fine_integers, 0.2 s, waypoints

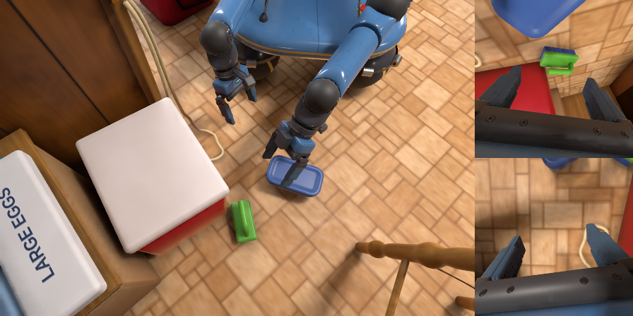R 399 -206 167, 24 31 -92, 82 -57 2, 94. L 580 -97 172, 47 -30 -83, 84 45 32, 94. Camera 849 -199 857, -39 -1 -92, -7 100 2
39910,-20599,16732,-25892,-13605,-5449,9400,58028,-9729,17174,13996,21236,117,9400

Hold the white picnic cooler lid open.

39910,-20598,16722,-25891,-13604,-5446,9400,58406,-11498,18819,15336,19524,546,7500
